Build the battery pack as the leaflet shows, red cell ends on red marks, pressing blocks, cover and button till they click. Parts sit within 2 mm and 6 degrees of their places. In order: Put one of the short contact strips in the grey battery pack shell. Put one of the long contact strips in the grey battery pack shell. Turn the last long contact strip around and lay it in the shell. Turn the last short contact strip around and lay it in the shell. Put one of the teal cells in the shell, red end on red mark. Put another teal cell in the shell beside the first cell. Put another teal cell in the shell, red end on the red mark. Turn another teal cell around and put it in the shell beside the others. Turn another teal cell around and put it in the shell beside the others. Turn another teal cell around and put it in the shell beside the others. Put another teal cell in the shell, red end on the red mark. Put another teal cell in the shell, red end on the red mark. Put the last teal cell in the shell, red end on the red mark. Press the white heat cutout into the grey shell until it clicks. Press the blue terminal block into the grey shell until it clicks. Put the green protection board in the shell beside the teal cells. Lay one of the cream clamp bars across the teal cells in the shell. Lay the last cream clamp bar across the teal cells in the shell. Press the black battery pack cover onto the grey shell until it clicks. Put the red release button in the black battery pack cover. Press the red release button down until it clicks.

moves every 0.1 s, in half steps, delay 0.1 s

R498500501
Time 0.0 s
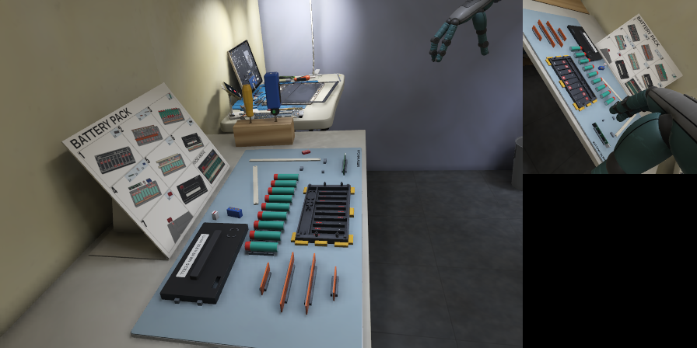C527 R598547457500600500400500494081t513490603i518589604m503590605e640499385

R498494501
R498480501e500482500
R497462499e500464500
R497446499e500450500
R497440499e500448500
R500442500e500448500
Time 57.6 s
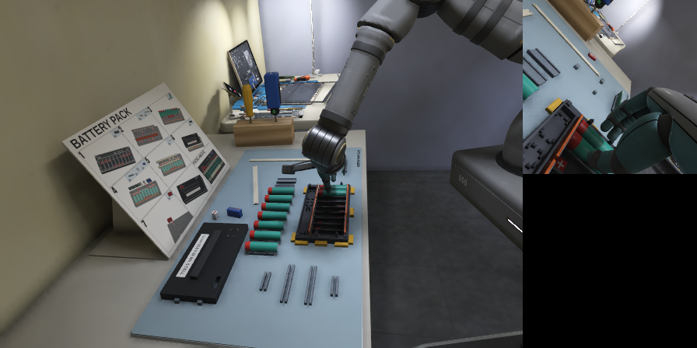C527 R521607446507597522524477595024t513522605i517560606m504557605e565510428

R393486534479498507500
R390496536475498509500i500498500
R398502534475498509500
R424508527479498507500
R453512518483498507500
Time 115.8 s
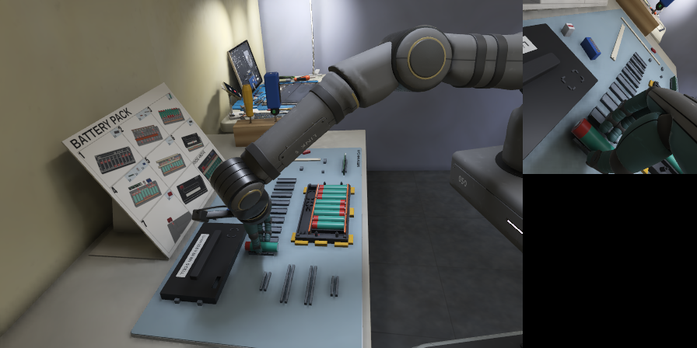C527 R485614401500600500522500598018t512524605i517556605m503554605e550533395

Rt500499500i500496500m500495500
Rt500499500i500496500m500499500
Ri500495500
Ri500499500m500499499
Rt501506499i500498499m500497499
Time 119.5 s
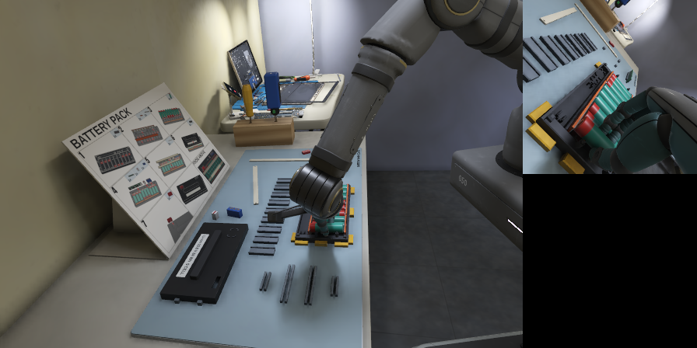C527 R517612408508598519521480596013t513525604i518552605m503552605e558512393

R503502501501500502500
hold
hold
hold
R500500500500500500500
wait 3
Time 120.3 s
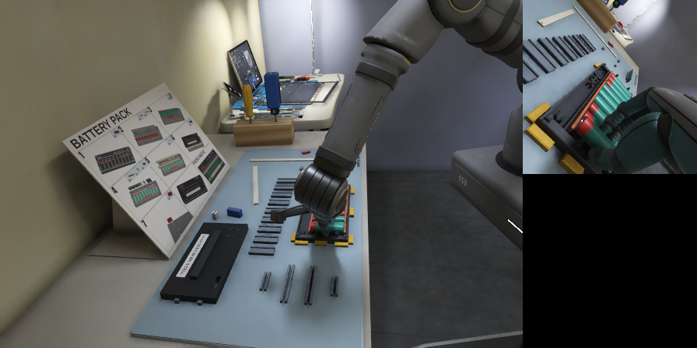C527 R518612408506598519522480596013t513526604i518552605m503552605e559512393

hold
Rt499511497i499492498m501495498
hold
hold
Rt500508498i500495498m500496499
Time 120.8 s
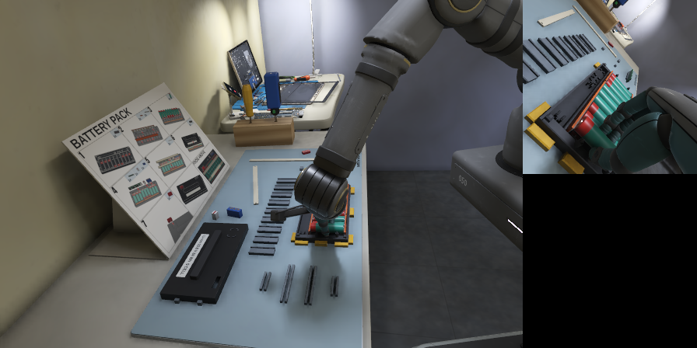C527 R518612408506598519521480596013t513525604i517551605m504552605e559512393

Rt500502500i500499500m500499500
Rt500499500i500501500m500501500
Ri500501500m500501500
Rt500498500i500502500m500502500
Rt500497500i500502500m500502500
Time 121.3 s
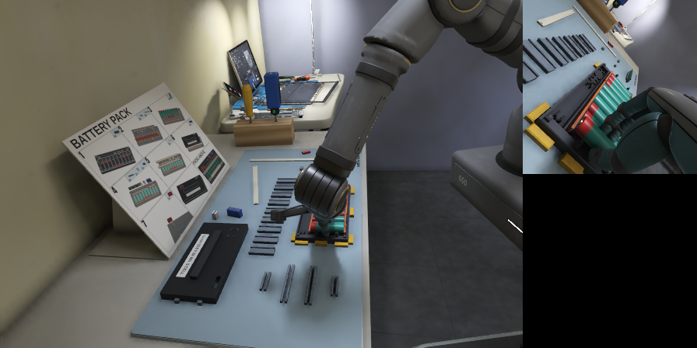C527 R518612408506598519521480596016t513525604i517553605m504553606e559511393

Rt500496500i500502500m500502499
hold
Rt500496500i500502499
hold
Rt500496500i500502500
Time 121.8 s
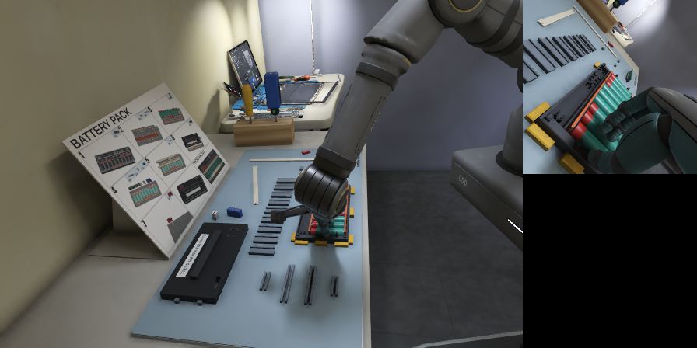C527 R518612408506598519521480596020t513522604i517555605m504556605e559511393

Ri500500501
Rt501497501
hold
hold
Rt500502500
